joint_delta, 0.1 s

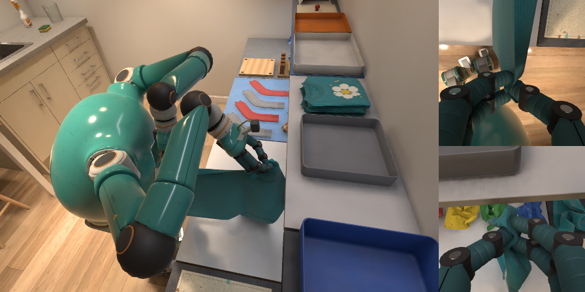R joints 126 94 -64 132 -99 99 -5, 479 -299 384, 64 -25 -72, -37 -93 -1, 0, tips 0 -6 146, 12 7 147, -12 5 146. L joints 136 14 -60 99 -71 86 8, 229 -199 308, -7 -20 -98, -35 -91 21, 0, tips 0 5 146, 12 -7 146, -12 -7 147. Torso joints 400. Base. Camera 334 -692 877, 6 70 -71, 99 -15 -7

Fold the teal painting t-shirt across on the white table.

R544502477484511508482501t500530480i500475486m500478487 L512502518483515510489500t500470480i500524487m500524487
